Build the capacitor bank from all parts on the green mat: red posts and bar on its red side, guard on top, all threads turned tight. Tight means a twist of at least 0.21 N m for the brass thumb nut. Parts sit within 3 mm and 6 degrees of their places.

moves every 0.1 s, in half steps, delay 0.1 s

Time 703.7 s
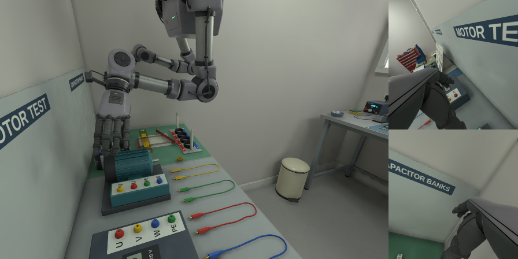C522 R391541514482596478402480493096t515488623i526605624m505606625r484606622l460602603e496519556 L442556360481598494473501596096t515512623i526395624m505394625r484394622l460398603e511532430

hold
B497502502
B491509508
B481518517
B471526524
B464532530
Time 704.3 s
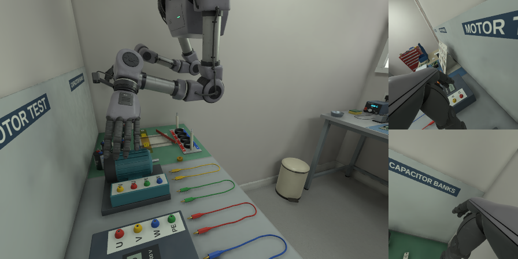C522 R400540504484596477403480487096t515488623i526605624m505606625r484606622l460602603e502519553 L459556353481598493468501595096t515512623i526395624m505394625r484394622l460398603e522532427

B458538536
B454541539
B451543541
B453541539
B456539537
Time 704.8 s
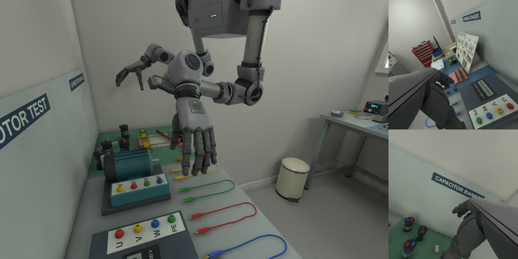C522 R425541481487596475405480475096t515488623i526605624m505606625r484606622l460602603e521519542 L504556340482598490456501590096t515512623i526395624m505394625r484394622l460398603e559532421

B460535534
B468529528
B476522521
B486513512
B494505505
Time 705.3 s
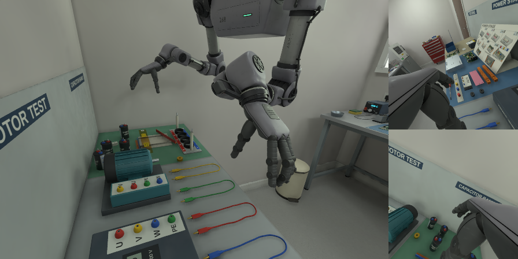C522 R445541467489596474408480466096t515488623i526605624m505606625r484606622l460602603e535519537 L537556334483598489448501585096t515512623i526395624m505394625r484394622l460398603e583532420

hold
hold
hold
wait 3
Rr501490501l500498501
Rr504458494l505476507
